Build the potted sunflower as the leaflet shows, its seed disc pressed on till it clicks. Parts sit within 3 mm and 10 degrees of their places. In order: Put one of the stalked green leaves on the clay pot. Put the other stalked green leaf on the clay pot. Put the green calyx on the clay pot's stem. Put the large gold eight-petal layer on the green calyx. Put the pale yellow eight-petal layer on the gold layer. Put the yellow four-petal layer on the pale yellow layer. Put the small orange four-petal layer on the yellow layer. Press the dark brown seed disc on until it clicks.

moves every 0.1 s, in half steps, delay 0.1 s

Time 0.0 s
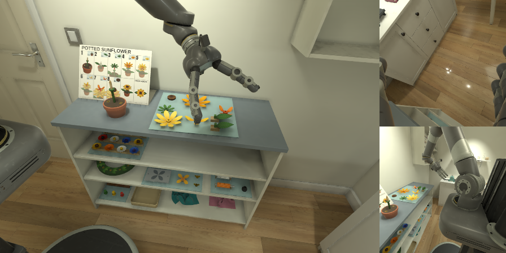C538 R528567368550557434413535465153t500408676i530590678m500590678r470590678e424474368

hold
B500500497
B500500489
B500500477
R501500497 B500500465
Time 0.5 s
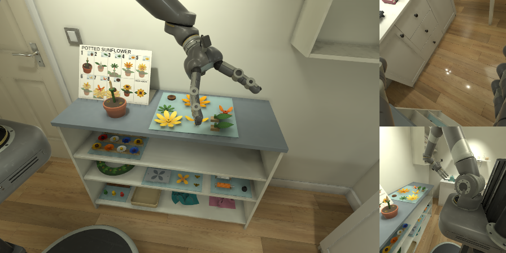C538 R530567361547557432412535469153t500408676i530590678m500590678r470590678e426474367

B500500456
R501500497 B500500447
B500500439
R501500497 B500500433
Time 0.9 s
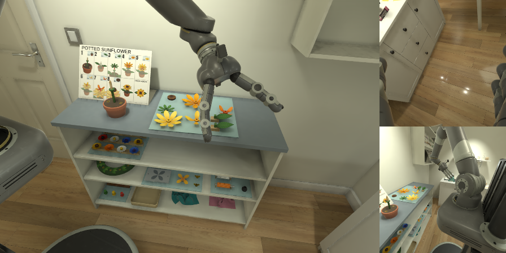C538 R536567338536557426408535482153t500408676i530590678m500590678r470590678e434474359

B500500428
R499500498 B500500424
B500500423
B500500423
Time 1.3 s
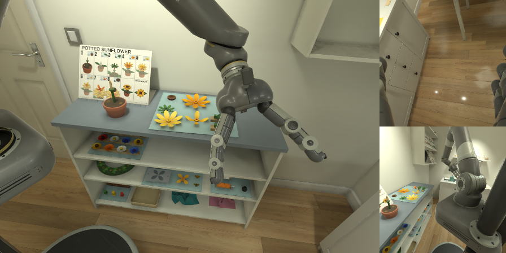C538 R538567302518557420406535504153t500408676i530590678m500590678r470590678e443474345

B500500425
B500500430
B500500434
B500500441
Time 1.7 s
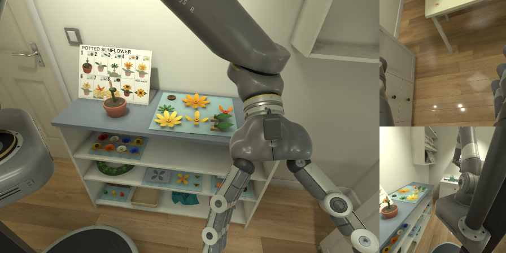C538 R530567264498557418410535526153t500408676i530590678m500590678r470590678e449474331

B500500449
B500500459
R499498504 B500500469
B500500480
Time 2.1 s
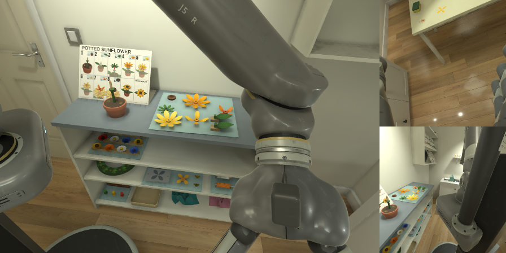C538 R524567249489557418414535536153t500408676i530590678m500590678r470590678e450473322

R501500502 B500500490
R501500502 B506500498
R501500502 B519500501
B534500501
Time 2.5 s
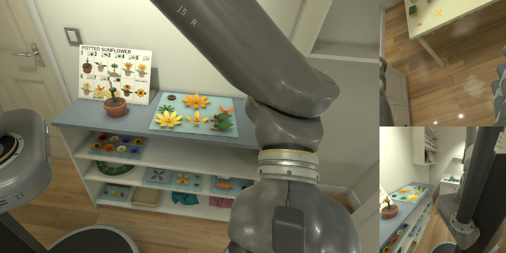C538 R525566248488557419414536537153t500408676i530590678m500590678r470590678e454473323

B546500500
B553500500
B554500500
B550500500
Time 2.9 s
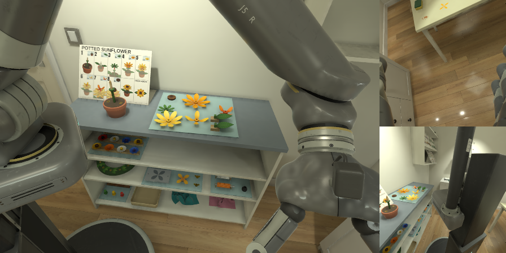C538 R545567260488557419414535537153t500408676i530590678m500590678r470590678e473474334

B542500500
B529500500
B514500501
B503500506
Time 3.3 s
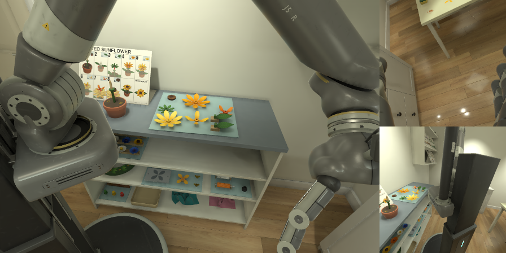C538 R557567268488557418414535537153t500408676i530590678m500590678r470590678e484474341

B499500517
B499500531
R504500507 B500500543
B500500554
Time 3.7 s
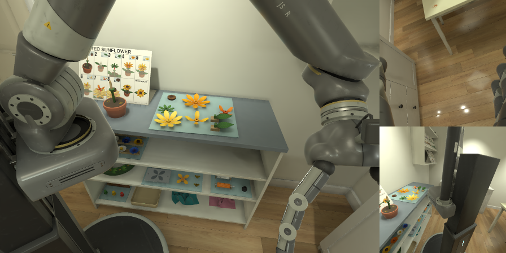C538 R562567280495557418411535530153t500408676i530590678m500590678r470590678e483474347

B500500563
R498500501 B500500569
B500500571
R501500502 B500500572
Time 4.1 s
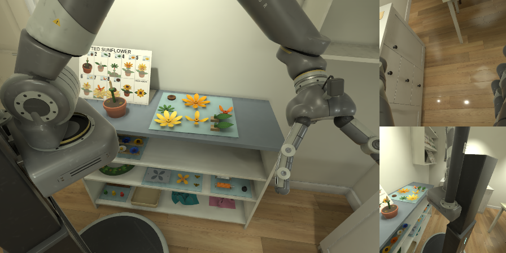C538 R570567311512557419407535511153t500408676i530590678m500590678r470590678e479474361

B500500570
B500500566
B500500557
R499500498 B500500547
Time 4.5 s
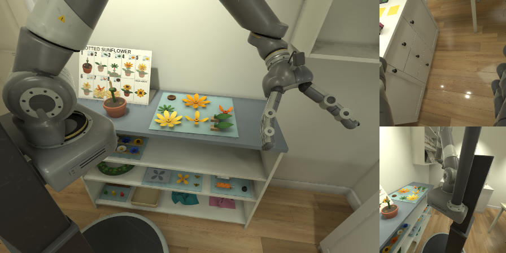C538 R571567343528557423407535492153t500408676i530590678m500590678r470590678e472474374

B500500536
R501500496 B500500523
hold
R501500496
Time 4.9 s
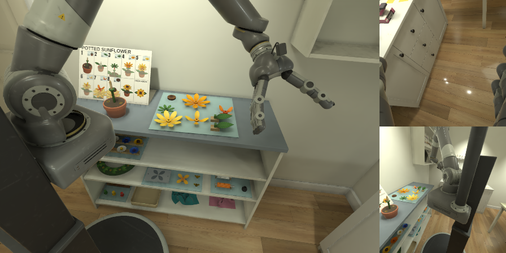C538 R570567355534557425408535485153t500408676i530590678m500590678r470590678e469474378

hold
hold
hold
hold
hold
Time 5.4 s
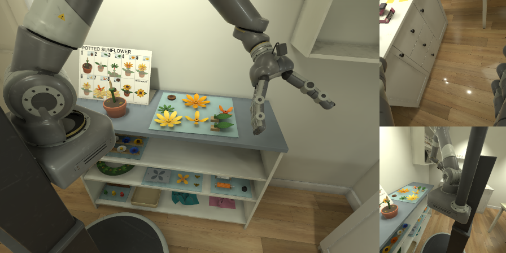C538 R570567354534557425408535485153t500408676i530590678m500590678r470590678e469474377

Ri500506497r500506497
Ri500517492r500517492
Ri500522488r500522488
Ri500522487r500522487
Ri500518488r500518488
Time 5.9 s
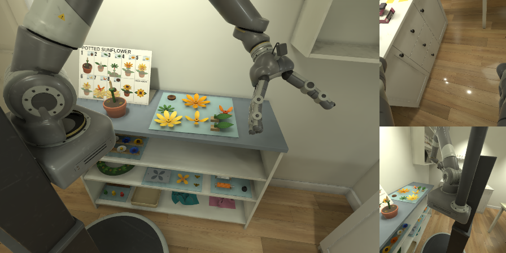C538 R570567354534557425408535485153t500408676i530608670m500590678r470608670e469474377

Ri500514489r500514489
hold
hold
R495496512501502497500t500504500m500496500
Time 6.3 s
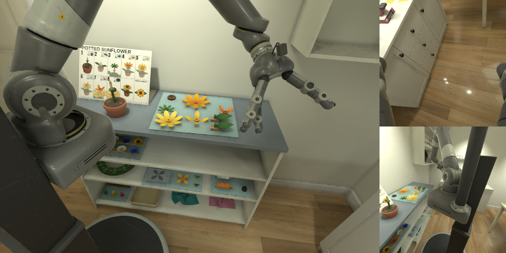C538 R570567354534557425408535485153t500407676i530622659m500590678r470622659e469474377

R489492525503504497500t500512500m500488500
R486494534506508494500
R483500539509512489500t500510499m500490499
R484506541512514486500t500508499m500490499
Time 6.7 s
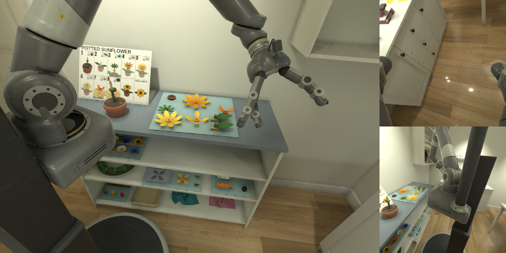C538 R567566359533558425409540491137t500418676i530622659m500579679r470622659e467473379

R485508538515518482500t500507500m500489500
R485510537518524479500t500507500m500488500
R485512537522530476500t500507500m500487500
R485514537525534473500t500507500m500488500
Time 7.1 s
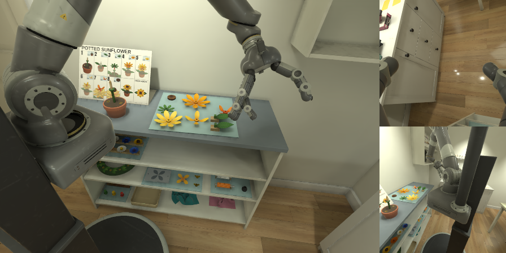C538 R563568369529564429418555515113t500427676i530622659m500563678r470622659e467474381

R486514536526538470500t500508500m500488500
R486514536527544468500t500508500m500488500
R486516536527548468500t500509499m500488496
R488518535527550468500t500509500m500488491
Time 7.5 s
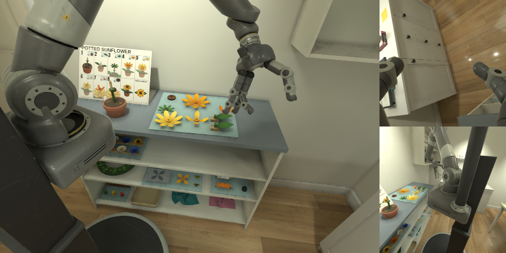C538 R560571377524570433440565547093t500435676i530622659m500550678r470622659e467475383

R488518533526550469500t500510500m500487484
R486518534526552469500t500510500m500488486
R486518534524554471500t500510500m500489491
R488518533523554474500t500511495m500490497
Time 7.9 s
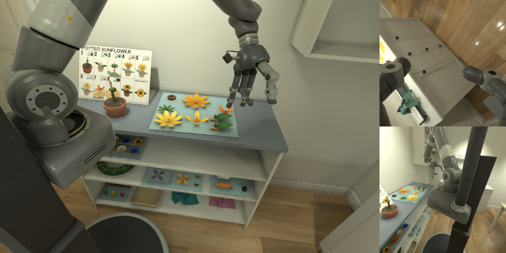C538 R557576385517578440482563576065t500445676i530622659m500533662r470622659e469477385

R487520532521556474500t500512490m500494499
R487522532521558474500t500512486m500495500
R488522533519558475500t500513486m500497500
R488522533518558477500t500510490
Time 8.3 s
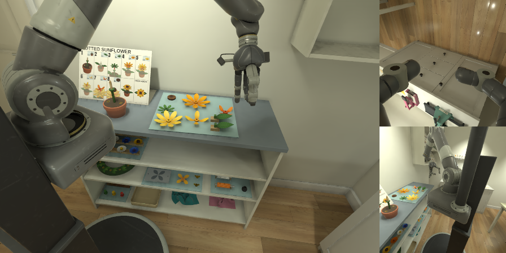C538 R554580392508584447530549582042t500460665i530622659m500526660r470622659e470479388

R487522532516558478500t500508495
R487522532514560479500t500506499
R487522532513562481500t500505501
R487524532513562483500t500504501e514512504
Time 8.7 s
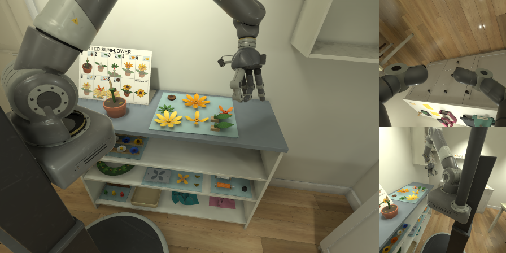C538 R551586401499590456575530559030t500471658i530622659m500524660r470622659e472482391

R489524531511562484500
R488524529510562484500
R487526532508564487500
R489526531507564489500
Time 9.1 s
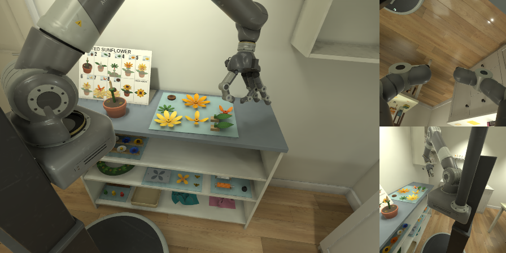C538 R548592408491593465597516516028t500473658i530622659m500524660r470622659e474485393

R490526528505564490500
R488526527503564491500
R487526530501564491500
R488528529500566494500
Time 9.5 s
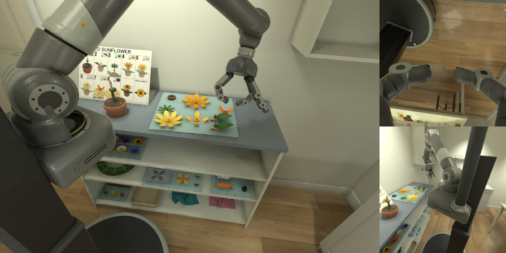C538 R545597414483595472596509473028t500473658i530622659m500524660r470622659e476490397

R490530528501566496500
R492528528499564496500
R490528526497564499500
R488530527496564499500
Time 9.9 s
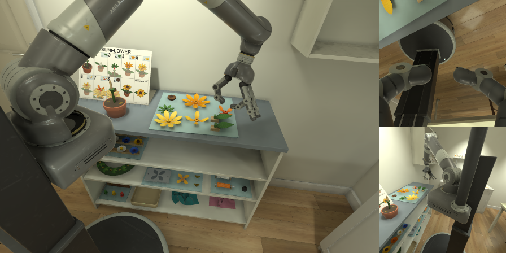C538 R543603420475595482571506430028t500473658i530622659m500524660r470622659e478495401

R490532526494562502500
R490530526492558502500
R492532526492552502500
R490532526493544504500
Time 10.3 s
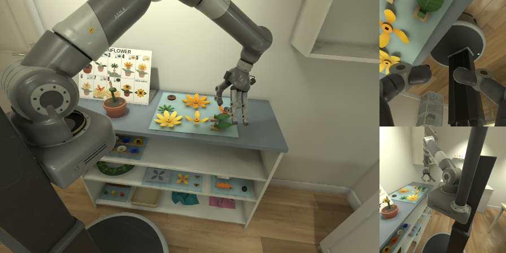C538 R541610426467594490531501405028t500473658i530622659m500524660r470622659e480502405

R489532525495538504500
R491534524494532502500
R490534522494524502500
R490534522497518503500
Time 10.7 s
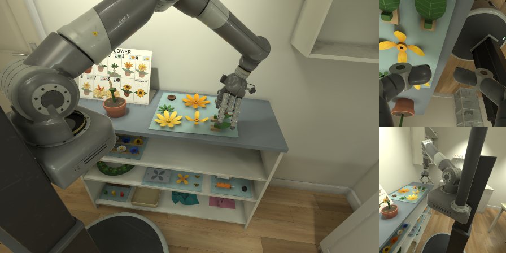C538 R538618432462592495504496400028t500473658i530622659m500524660r470622659e482508408

R490534522499514503500
R491532518500508500500
R494524515
R496512508
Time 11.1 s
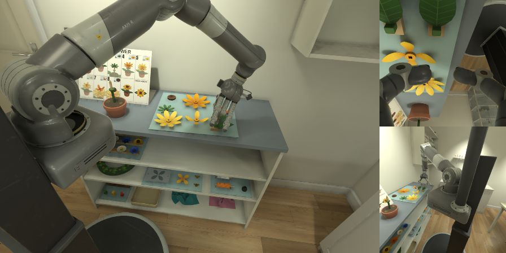C538 R536625437461592497495495400028t500473658i530622659m500524660r470622659e482513411

R499504503
hold
R500500500500500500500
hold
R504510499500496500500
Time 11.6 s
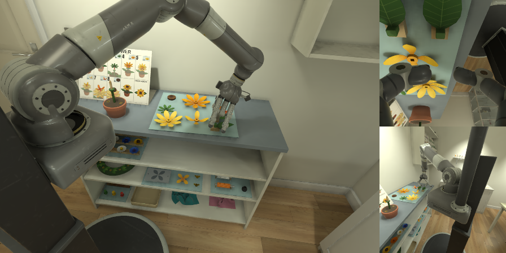C538 R536626437461592498495495400028t500473658i530622659m500524660r470622659e482513411

R508520498500494500500
R510532497500492500500
R508540498500492500500
R506540498500494500500
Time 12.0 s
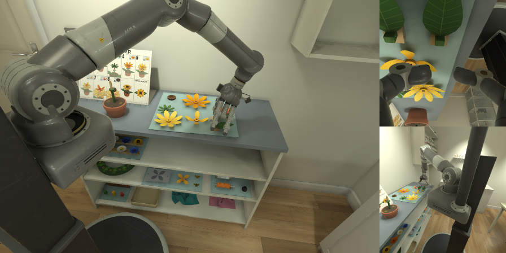C538 R538632437461592495500495400028t500473658i530622659m500524660r470622659e485519412

R506538498500496500500
R504534499
R499530498
R500522500
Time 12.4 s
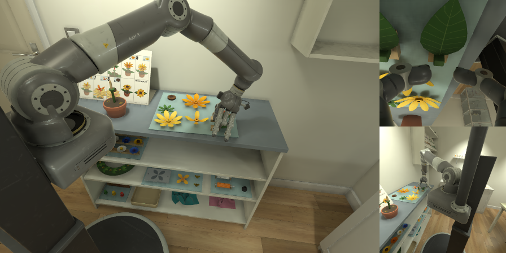C538 R538641436460592494503495400028t500473658i530622659m500524660r470622659e487524412

R500516500t500503500m500498500
R500510500t500501499i500502498m500497499r500502498
R500508500t500502500m500498500
Rt500501499m500497499
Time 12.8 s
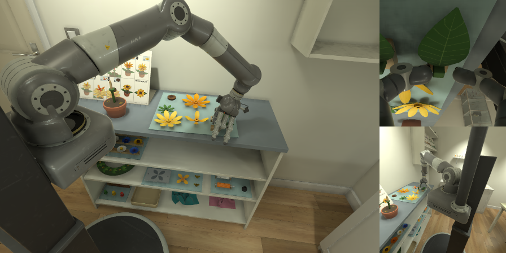C538 R539643436461592494503495400024t500475658i530622660m500522660r470622660e488526412

Rt500503499i500500499m500495498r500500499
Rt500500499i500503497m500499500r500503497
Rt500502499i500502498m500497499r500502498
Rt500504501i500506495m500497502r500506495
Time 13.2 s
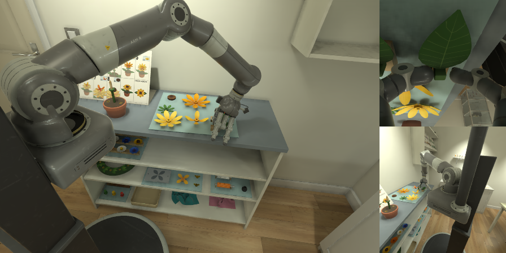C538 R539644436461592494502495400020t500476657i530619662m500519659r470619662e488526413

Rt500504501
Rt500499501m500496501
Rt500498500m500495500
Rm500495500
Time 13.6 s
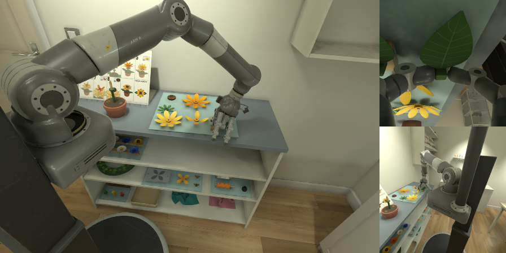C538 R539643437461592494503495400014t500478658i530624658m500515660r470624658e488526413

Rm500495500
Rt500502499m500499499
Rt500505498i500498501m500497497r500499501
Rt500507498i500494505m500494496r500494505
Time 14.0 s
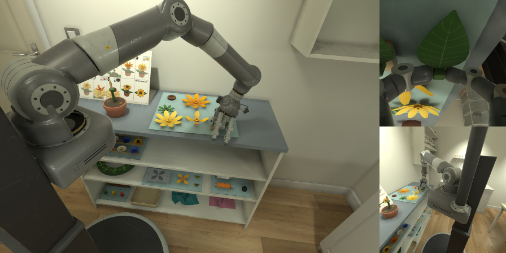C538 R539644436461592494502495400013t500476658i530624657m500512660r470624657e488526413

Rt500507498i500491508m500492496r500490508
Ri500492506
R500496500i500494504m500491496r500492506
R500490500i500495504r500492505
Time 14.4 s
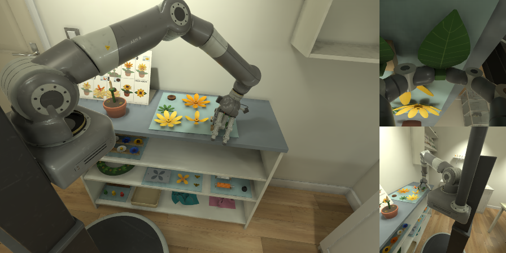C538 R539643437461592494502495400010t500479658i530612667m500512660r470615665e488526413

R499486498i500493505r500492505
R499482498i500493504r500492505
R500476500i500497502r500492505
R500472500r500492505
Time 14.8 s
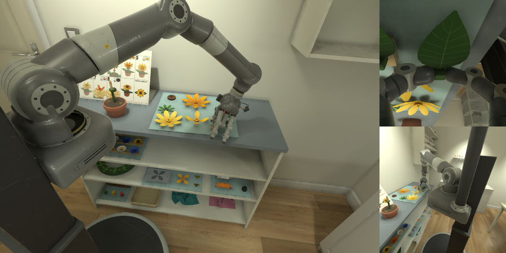C538 R539640436461592495502495400010t500479658i530605672m500512660r470606671e487523412

R500470500i500498501r500493504
R500468500i500498501
R500470500
R500476500t500506497i500498501
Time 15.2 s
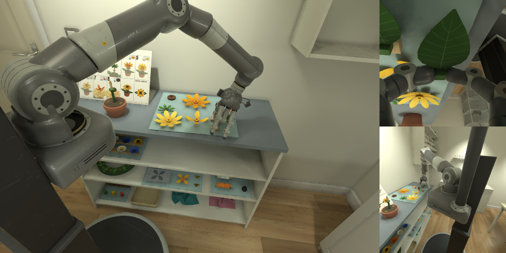C538 R539633436461592495502495400010t500479658i530604673m500512660r470599675e485519412

hold
hold
R500500500i500498501r500499500
hold
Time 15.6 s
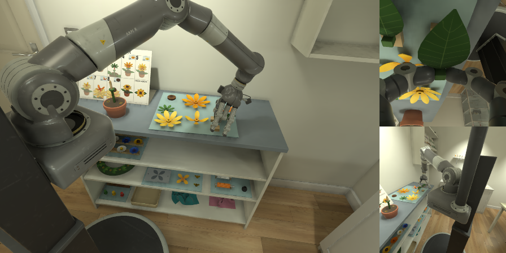C538 R539631437461592494502495400010t500479658i530602673m500512660r470598675e485518411

R497498499
R486494502503500495500i500498501r500498501
R473486507506500492500
R453478511510502486500
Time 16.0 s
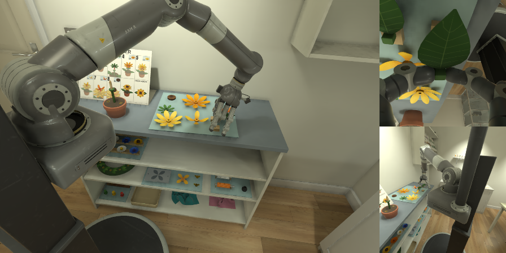C538 R536630437464593497502497400010t500479658i530600674m500512660r470596676e481513412

R435476515512504479500
R418474518515506474500
R406476520517506474500
R395480521515506476500
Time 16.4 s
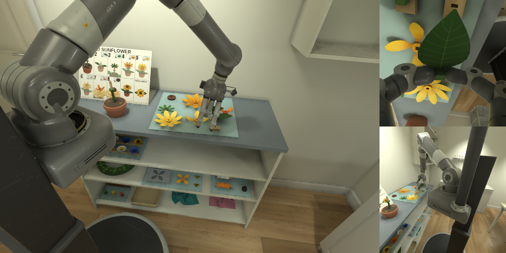C538 R516624442483598511499511401010t500479658i530600675m500512660r470595676e462492410

R388482524514506479500
R384486525511504482500
R382488526508504485500
R383492528506504492500
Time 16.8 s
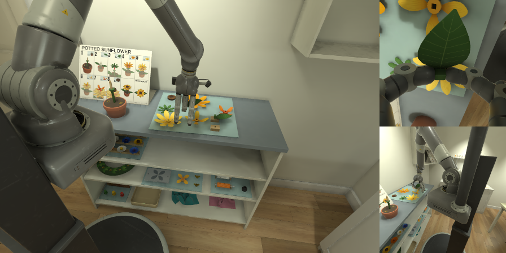C538 R494621447496598519497519402010t500479658i530600675m500512660r470595676e442477404

R385494529501504497500e439472480
R387496528499502503500e442482489
R387496528496500506500e441490498
R385500529491502511500
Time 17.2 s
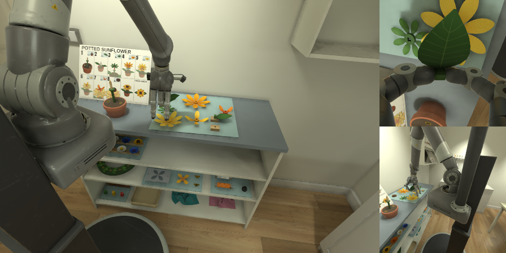C538 R468620453496598519495519402010t500479658i530600675m500512660r470595676e428472401

R385502529489502516500
R387504528486500521500
R391506527483500525500
R399510526481500527500
